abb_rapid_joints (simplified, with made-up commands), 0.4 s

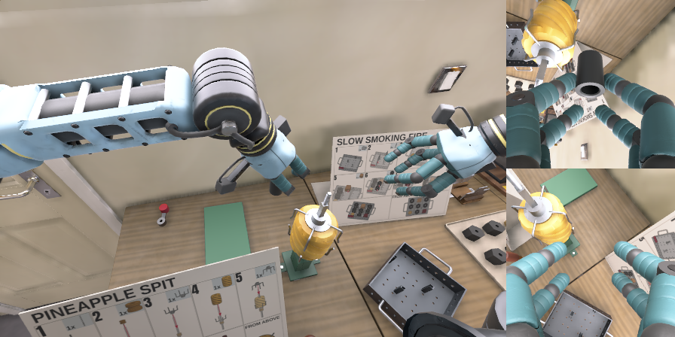R joints 64 122 -58 126 134 -65 37, 347 -364 369, 34 48 -81, 82 -58 0, 45, tips 19 -31 131, 19 31 131, -19 31 131, -19 -31 131. L joints 103 13 -83 107 -91 71 124, 383 -133 387, 22 -44 -87, 90 44 0, 22, tips 18 18 131, 19 -20 131, -19 -15 130, -19 13 130. Torso joints 809. Base. Head -13 47. Camera 131 -20 689, 67 -15 -73, -22 -98 0
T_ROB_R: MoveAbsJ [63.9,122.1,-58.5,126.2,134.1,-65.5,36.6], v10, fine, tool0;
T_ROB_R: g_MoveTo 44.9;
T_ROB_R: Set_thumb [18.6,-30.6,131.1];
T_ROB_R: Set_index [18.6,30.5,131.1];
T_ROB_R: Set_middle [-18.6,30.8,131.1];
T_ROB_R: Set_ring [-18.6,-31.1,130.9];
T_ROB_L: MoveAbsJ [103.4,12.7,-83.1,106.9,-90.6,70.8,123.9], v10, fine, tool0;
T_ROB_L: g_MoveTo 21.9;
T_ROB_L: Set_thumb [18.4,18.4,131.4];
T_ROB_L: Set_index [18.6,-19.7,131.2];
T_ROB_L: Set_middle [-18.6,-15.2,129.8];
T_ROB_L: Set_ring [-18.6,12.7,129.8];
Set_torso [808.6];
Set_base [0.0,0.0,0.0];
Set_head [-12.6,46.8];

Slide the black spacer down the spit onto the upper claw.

T_ROB_R: MoveAbsJ [63.9,122.1,-58.4,126.3,134.1,-65.4,36.7], v10, fine, tool0;
T_ROB_R: Set_thumb [18.6,-30.9,131.7];
T_ROB_R: Set_index [18.6,30.9,131.1];
T_ROB_R: Set_middle [-18.6,31.2,130.7];
T_ROB_R: Set_ring [-18.6,-31.5,131.3];
T_ROB_L: MoveAbsJ [107.1,-2.1,-77.9,93.7,-85.3,73.0,117.3], v300, fine, tool0;
T_ROB_L: g_MoveTo 6.0;
T_ROB_L: Set_thumb [18.4,11.9,129.0];
T_ROB_L: Set_index [18.6,-9.3,128.2];
T_ROB_L: Set_middle [-18.6,-10.8,128.1];
T_ROB_L: Set_ring [-18.6,8.8,128.1];
Set_base [-0.1,0.2,0.0];
